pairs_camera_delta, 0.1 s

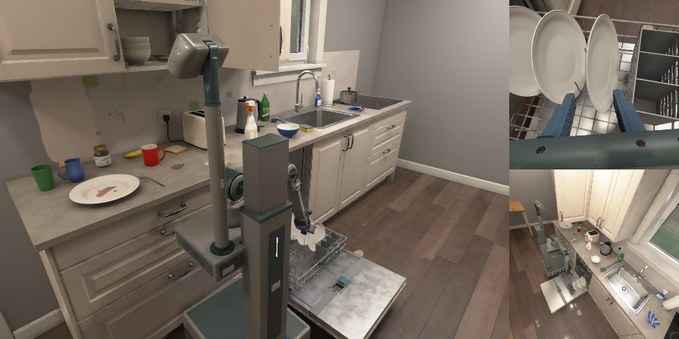R 339 387 1840, 33 41 85, 87 21 -44, 45. Base. Camera 1508, -1 -91 -40

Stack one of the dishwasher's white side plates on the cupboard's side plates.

position x=-2 y=-3 z=+11 rotation rx=-0.1 ry=+0.7 rz=-1.8 | base forward=+0 left=+0 turn_left=+0.0
